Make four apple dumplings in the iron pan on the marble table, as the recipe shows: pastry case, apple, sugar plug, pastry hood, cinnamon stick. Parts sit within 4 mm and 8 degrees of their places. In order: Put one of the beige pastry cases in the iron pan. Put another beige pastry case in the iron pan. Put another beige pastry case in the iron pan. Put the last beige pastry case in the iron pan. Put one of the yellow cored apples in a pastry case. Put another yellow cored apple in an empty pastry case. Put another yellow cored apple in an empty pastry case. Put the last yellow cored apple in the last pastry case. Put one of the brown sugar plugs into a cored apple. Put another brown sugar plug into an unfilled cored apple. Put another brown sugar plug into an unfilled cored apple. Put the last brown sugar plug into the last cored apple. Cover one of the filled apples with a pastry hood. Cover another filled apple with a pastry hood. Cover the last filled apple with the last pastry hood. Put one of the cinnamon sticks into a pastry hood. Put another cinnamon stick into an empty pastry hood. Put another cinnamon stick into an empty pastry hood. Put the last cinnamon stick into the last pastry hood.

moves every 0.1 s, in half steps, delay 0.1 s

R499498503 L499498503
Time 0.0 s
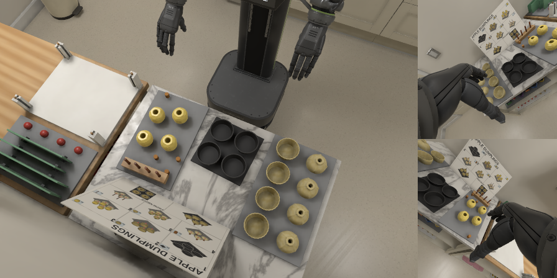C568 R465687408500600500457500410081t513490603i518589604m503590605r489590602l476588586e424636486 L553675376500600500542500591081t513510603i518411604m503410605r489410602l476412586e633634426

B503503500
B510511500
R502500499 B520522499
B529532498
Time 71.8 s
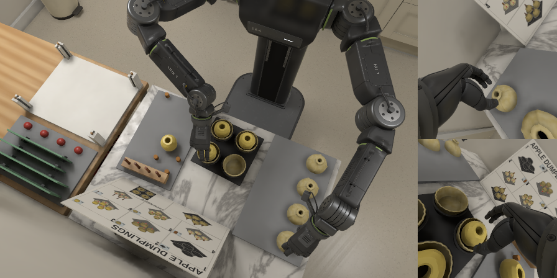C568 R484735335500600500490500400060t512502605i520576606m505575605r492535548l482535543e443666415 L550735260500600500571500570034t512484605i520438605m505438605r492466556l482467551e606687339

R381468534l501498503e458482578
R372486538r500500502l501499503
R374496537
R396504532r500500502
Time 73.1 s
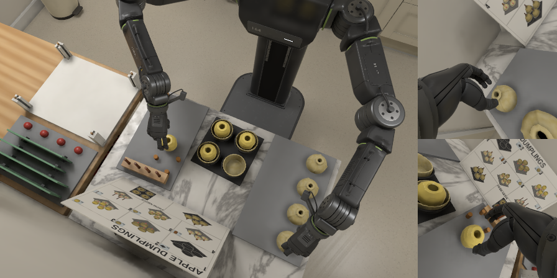C568 R451732344500600500490500400064t512501605i520577606m505577605r492534555l482533550e431666437 L550735260500600500571500570034t512484605i520438605m505438605r492466556l482467551e606687339

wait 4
R501520502
R502540503
R502552503
R501548502e504518483
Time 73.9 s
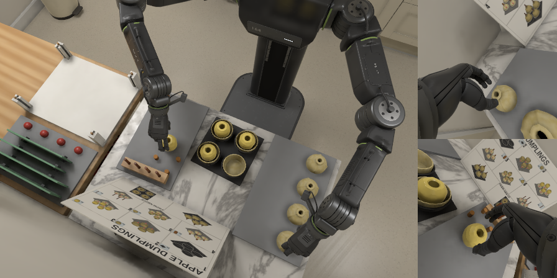C568 R451736344500600500490500400064t512501605i520577606m505577605r492534555l482533550e431667436 L550735261500600500571500570034t512484605i520438605m505438605r492466556l482467551e606687339

R501536502
R501522502
R502512503
Rt500502500i500499500m500497500
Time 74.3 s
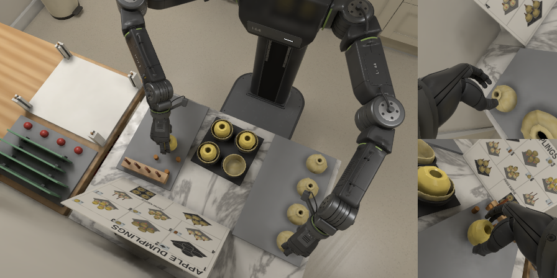C568 R452742344500600500490500400064t512501605i520577606m505577605r492534555l482533550e432670435 L550735260500600500571500570034t512484605i520438605m505438605r492466556l482467551e606687339

R501502502t500508500i500493500m500492500
R501502502t500511500i500489500m500488500
Rt500511500i500489500m500489500
Rt500501500i499502500m500500499
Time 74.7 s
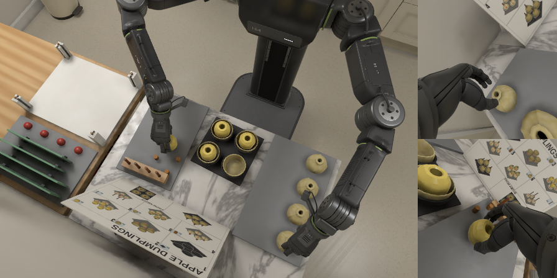C568 R452743344500600500490500400052t512506605i520570606m505570606r492534555l482533550e432670434 L550735260500600500571500570034t512484605i520438605m505438605r492466556l482467551e606687339

Rt501507500i499502500m500499499r500500499l500500499
R499500503t501512500i499499500m500497499r500500497l500500498
Ri500496500m500495500l501500498
R501496502t500512499i500494499m500492499l501501498
R501482502t500511499r500500498l501501498
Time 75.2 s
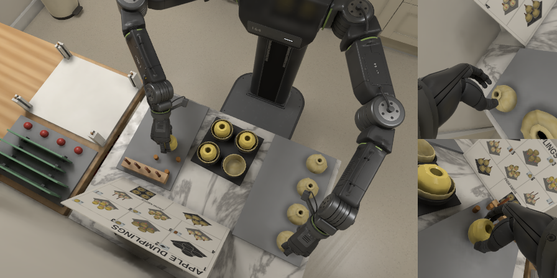C568 R452743345500600500490500400051t513508605i520572606m505572605r492534553l482533548e432670434 L550735261500600500571500570034t512484605i520438605m505438605r492466556l482467551e606687339

R503462501r500500498l500500498
R512436497r500500498l500500498
R531418492
R562424478t500512499i499496500r500500498l500500498e520458468
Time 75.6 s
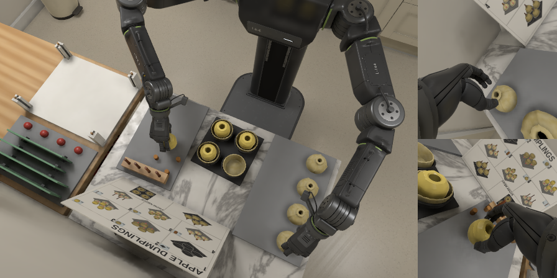C568 R452738344500600500490500400051t513507605i520570605m505571605r492534551l483533546e431668435 L549735260500600500571500570034t512484605i520438605m505438605r492466556l482467551e606687339

R589442468
R610468460
R617484457r499501498l500501499
R620494457e553492413
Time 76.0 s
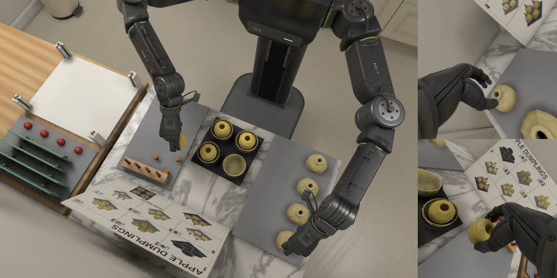C568 R465727339500600500490500400051t513508605i520571605m505571605r492534549l482533544e435662429 L550735261500600500571500570034t512484605i520438605m505438605r492466556l482467551e606687339

R619496459e559494414
R619498459e566496414
R619500459e569500419
R619504459e575506420
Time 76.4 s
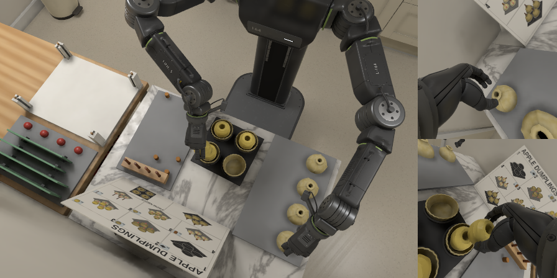C568 R485727332500600500490500400051t513508605i520571605m505571605r491535547l482534543e445661414 L550735260500600500571500570034t512484605i520438605m505438605r492466556l482467551e606687339

R612508460e576510426
R590518470
R563526480
R534526490
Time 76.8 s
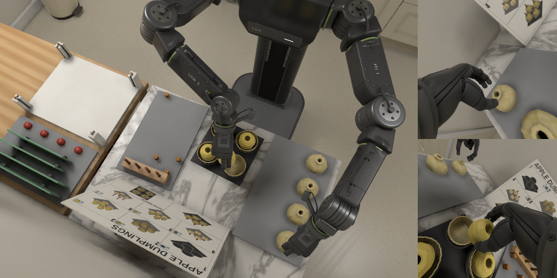C568 R504729324500600501490500400051t513508605i520571605m505571605r491535547l482534543e457662401 L550735260500600500571500570034t512484605i520438605m505438605r492466556l482467551e606687339

R513516498
R501508502
hold
R499502503
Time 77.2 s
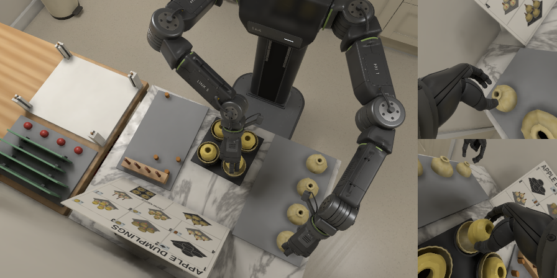C568 R509732323500600500490500400051t513508605i520571605m505571605r491535547l482534543e461664398 L550735260500600500571500570034t512484605i520438605m505438605r492466556l482467551e606687339

R499500503
hold
hold
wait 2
R498498504
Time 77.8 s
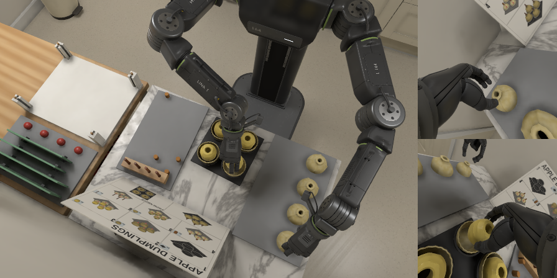C568 R509733323500600500490500400051t513508605i520571605m505571605r491535547l482534543e461665398 L550735260500600500571500570034t512484605i520438605m505438605r492466556l482467551e606687339

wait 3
R499516503501500502500
R501536502502500503500
R501548502502500506500
R501548502
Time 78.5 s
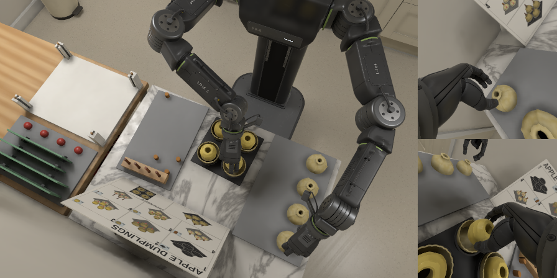C568 R509735323499600501490501400051t513508605i520571605m505571605r491535547l482534543e461666398 L550735260500600500571500570034t512484605i520438605m505438605r492466556l482467551e606687339

R502534503501500504500
R501522504e508508495
R499510503
R499504503
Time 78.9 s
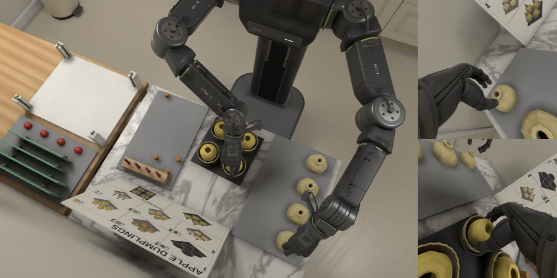C568 R509742323497600501490501400051t513508605i520571605m505571605r491535547l482534543e463670396 L550735260500600500571500570034t512484605i520438605m505438605r492466556l482467551e606687339

hold
Rt499509499i500497500m500495499r500501500l500501500
Rt500503500i500499500m500498500
R499498503t500499500i500501500m500501500r500499500l500499500
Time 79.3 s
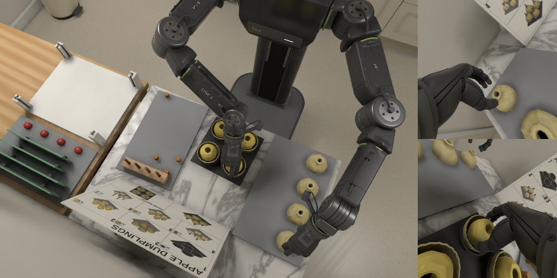C568 R509743323496600501490501400051t513507605i520571605m505571605r491535547l482534543e463670396 L550735260500600500571500570034t512484605i520438605m505438605r492466556l482467551e606687339

Rt500499500i500501500m500501500r500499500l500499500
Rt500498500i500502500m500502500
Ri500502500
hold
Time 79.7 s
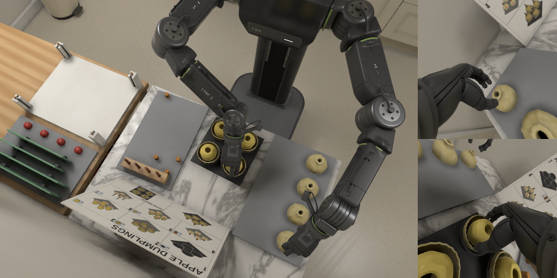C568 R509743323496600501490501400054t512505605i520572605m505573605r491534548l481534543e463670396 L550735260500600500571500570034t512484605i520438605m505438605r492466556l482467551e606688339

hold
R499474503i500502500
R494452509
R472446535m500501500r500500501l501500501
R445458567t500503500i500497500m500497500r500499508l501499507e437466553
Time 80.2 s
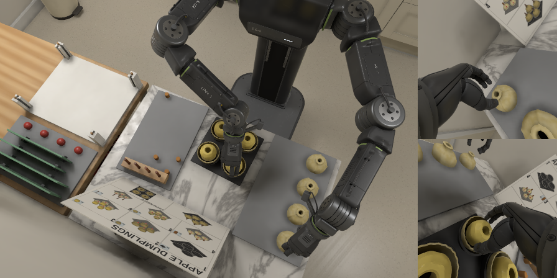C568 R509740323496600501490501400057t512505605i520574605m505573605r491534548l481534543e463668397 L550735260500600500571500570034t512484605i520438605m505438605r492466556l482467551e606688339

R423476591t500508500i500491500m500491500e417472573
R412488603499500498500t500512500i500488500m500488500e413482586
R410496607501500497500t500511500i500488500m500488500e413490597
R411500608t500510500i500495500m500495500e417496607
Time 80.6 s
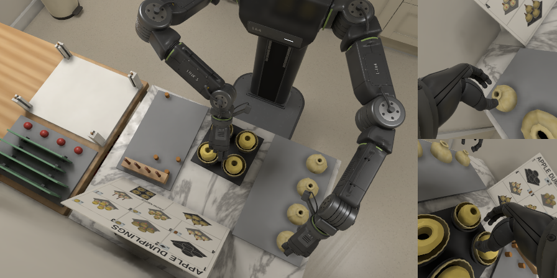C568 R498734335496600500490500400042t512511605i520566605m505566605r492533555l482533550e450662408 L550735260500600500571500570034t512484605i520438605m505438605r492466556l482467551e606687339

R412500607t500503500i500495500m500496500e422500615
R412500607502500499500t500503500e431504621
R412500607t500503499m500496499e438508631
R412500607502500499500t500502500m500499500
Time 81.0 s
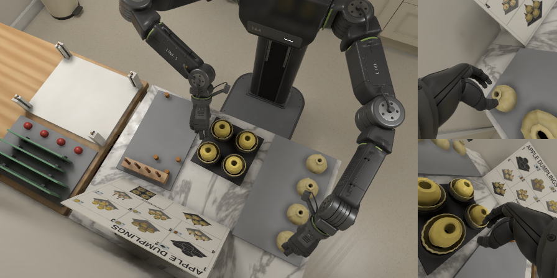C568 R483734353498600500490500400027t513519605i520558605m505559605r491533555l482533550e436662427 L550735260500600501571500570034t512484605i520438605m505438605r492466556l482467551e606687339

R412500607501500497500e456534653
R412502607e467546662
R411502606e482558670
R411502606502500499500
